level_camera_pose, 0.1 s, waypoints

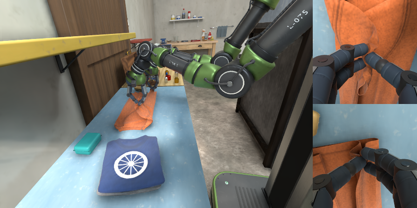R -45 339 971, 0 100 0, 100 0 -8, 0, tips 0 -7 145, 12 4 147, -12 5 147. L -104 300 668, 0 100 0, -100 0 9, 0, tips 0 9 145, 12 -4 146, -12 -4 147. Base. Camera 389, -3 43 90, 100 6 0
R489585493500600500600500492000t500500500i500500500m500500500 L474575417500600500400500509000t500500500i500500500m500500500 B500500500

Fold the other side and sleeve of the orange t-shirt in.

R488585493500600500600500492001t500524486i500481489m500479489 L471577417500600500400500508000t500477487i500517491m500520489
